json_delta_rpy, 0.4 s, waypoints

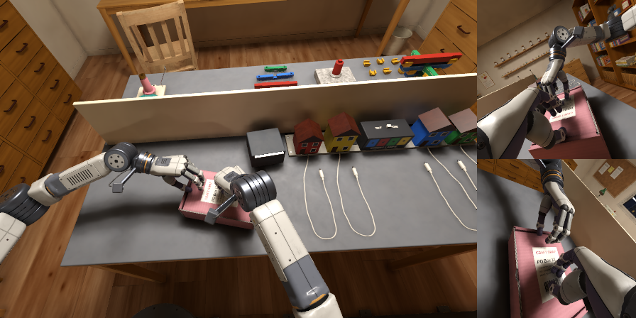R 585 -188 82, 4 1 -100, 59 81 3, 14, tips 16 34 122, 23 64 124, 6 63 123, -10 40 63, -21 39 57. L 572 -82 93, -3 -55 -83, -32 80 -51, 29, tips 15 -24 124, 24 -68 125, 6 -68 125, -10 -41 66, -21 -39 59. Base. Camera 335 -335 696, 51 21 -83, 30 -95 -5

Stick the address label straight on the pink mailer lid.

{"right": {"position": {"x": 1.2, "y": -0.3, "z": -9.5}, "rotation": {"roll": -0.1, "pitch": 0.3, "yaw": 0.0}, "grip": 0.22, "thumb": {"thumb_x": -0.5, "thumb_y": -4.4, "thumb_z": 1.7}, "index": {"index_x": 0.9, "index_y": 3.1, "index_z": 0.7}, "middle": {"middle_x": 0.0, "middle_y": 3.9, "middle_z": 1.3}, "ring": {"ring_x": 0.0, "ring_y": 0.1, "ring_z": -3.8}, "little": {"little_x": 0.1, "little_y": 0.5, "little_z": -2.8}}, "left": {"position": {"x": 0.8, "y": 10.9, "z": -1.4}, "rotation": {"roll": 0.2, "pitch": 0.3, "yaw": -0.1}, "grip": 0.41, "thumb": {"thumb_x": -1.5, "thumb_y": 10.1, "thumb_z": 0.9}, "index": {"index_x": 0.0, "index_y": 0.1, "index_z": 0.0}, "middle": {"middle_x": 0.0, "middle_y": -0.1, "middle_z": 0.0}, "ring": {"ring_x": 0.0, "ring_y": 0.0, "ring_z": -0.5}, "little": {"little_x": -0.5, "little_y": -0.1, "little_z": -0.5}}}
